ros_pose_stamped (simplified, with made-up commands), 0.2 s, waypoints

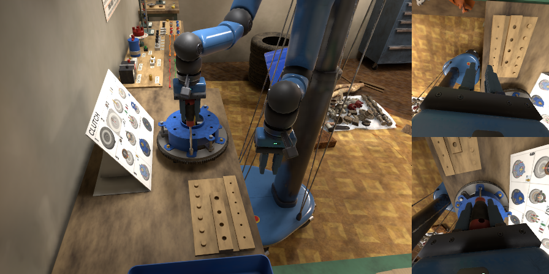R 426 257 243, 0 0 -100, 100 3 0, 33. L 223 472 202, 1 2 -100, 99 -14 1, 24. Base. Camera 458 990 742, -9 -78 -63, -99 10 1
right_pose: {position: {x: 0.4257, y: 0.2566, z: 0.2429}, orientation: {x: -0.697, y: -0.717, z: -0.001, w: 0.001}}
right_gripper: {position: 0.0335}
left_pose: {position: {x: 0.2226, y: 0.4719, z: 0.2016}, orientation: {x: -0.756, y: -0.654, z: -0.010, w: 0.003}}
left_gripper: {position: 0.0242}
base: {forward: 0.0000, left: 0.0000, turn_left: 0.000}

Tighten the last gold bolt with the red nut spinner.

right_pose: {position: {x: 0.4252, y: 0.2566, z: 0.2436}, orientation: {x: -0.822, y: -0.569, z: -0.001, w: 0.001}}
right_gripper: {position: 0.0488}
left_pose: {position: {x: 0.2225, y: 0.4717, z: 0.2017}, orientation: {x: -0.756, y: -0.654, z: -0.010, w: 0.003}}
base: {forward: 0.0002, left: 0.0000, turn_left: 0.000}
